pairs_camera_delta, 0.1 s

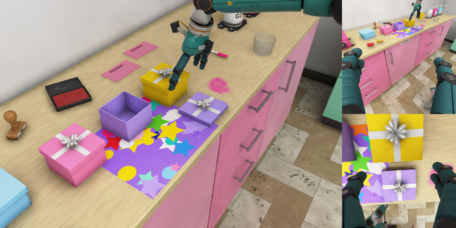R 45 -116 875, -17 64 75, 59 -54 60, 121, tips 0 -70 146, 12 68 147, -12 68 147. L 74 348 148, -24 -40 88, 97 -10 22, 126, tips 0 75 145, 12 -74 147, -12 -74 147. Camera 584, 0 -76 -65

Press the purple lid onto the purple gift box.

R: position x=+38 y=+30 z=-9 rotation rx=+0.7 ry=-2.0 rz=+1.9 grip=-1 thumb thumb_x=+0 thumb_y=+0 thumb_z=+0 index index_x=+0 index_y=+0 index_z=+0 middle middle_x=+0 middle_y=+1 middle_z=+0 | L: position x=+0 y=+0 z=+0
